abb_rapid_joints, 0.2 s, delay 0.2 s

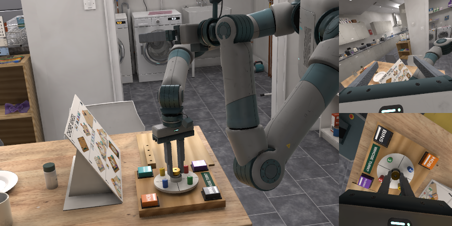R joints 82 -2 -107 79 85 -72 145, 566 120 80, 0 0 -100, 88 47 0, 29. L joints 40 27 12 137 -108 87 0, 573 207 539, 70 -70 -14, -71 -70 -11, 128. Torso joints 755. Base. Camera 484 1402 738, 7 -94 -33, -100 -5 -6
T_ROB_R: MoveAbsJ [81.8,-1.8,-107.4,79.3,84.6,-71.6,145.2], vmax, fine, tool0;
T_ROB_R: g_MoveTo 28.7;
T_ROB_L: MoveAbsJ [39.7,27.0,11.7,136.9,-108.5,87.2,-0.3], vmax, fine, tool0;
T_ROB_L: g_MoveTo 128.0;
Set_torso [754.5];
Set_base [0.0,0.0,0.0];

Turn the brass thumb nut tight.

T_ROB_R: MoveAbsJ [81.8,-1.9,-107.3,79.2,84.6,-71.7,146.4], vmax, fine, tool0;
T_ROB_R: g_MoveTo 41.7;
Set_base [-0.2,0.0,0.0];
